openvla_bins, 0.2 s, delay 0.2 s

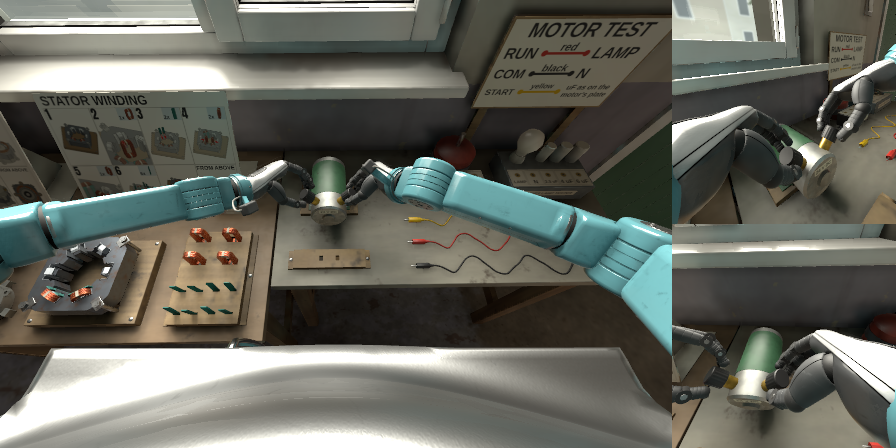R 36 -68 623, -64 39 66, 24 -71 66, 31, tips 14 24 124, 24 70 126, 6 69 125. L -72 -68 622, 65 38 66, -25 93 -28, 31, tips 15 -24 124, 24 -69 125, 6 -70 125. Base. Head 0 60. Camera 1417, 0 -50 -87

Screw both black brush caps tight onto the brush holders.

128 128 128 181 96 75 82 128 128 128 128 128 128 128 128 128 128 128 128 75 97 73 82 128 128 128 128 128 128 128 128 128 128 128 128 128 128
